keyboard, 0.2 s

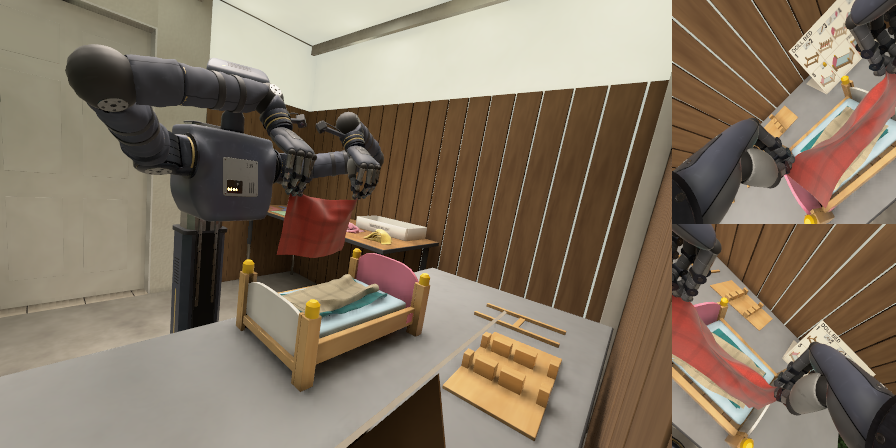R -84 45 694, 0 100 0, 82 0 -57, 0, tips 14 39 124, 20 52 126, 4 50 125, -13 47 122, -27 49 110. L 62 46 837, 0 100 0, -55 0 84, 0, tips 14 -45 122, 22 -50 126, 4 -48 124, -13 -47 122, -28 -49 110. Base. Camera 390, 2 16 99, 99 -13 0

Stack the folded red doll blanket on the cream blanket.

R> f2 L> f2
